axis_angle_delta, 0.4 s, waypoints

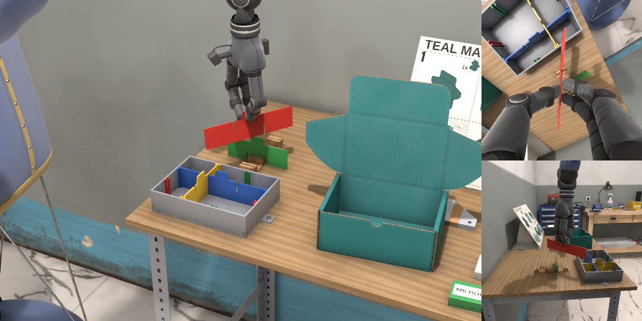R 668 153 154, 1 4 -100, -69 73 2, 0, tips 0 -11 176, 15 9 177, -15 9 178. Camera 1142 -1302 924, -28 82 -50, 95 31 -2

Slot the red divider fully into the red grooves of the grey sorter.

position: -0.7 -4.0 0.0; rotation: -0.05 -0.01 1.00 35.6; thumb: 0.0 1.7 -0.8; index: 0.0 -1.2 -0.6; middle: 0.0 -1.3 -0.6
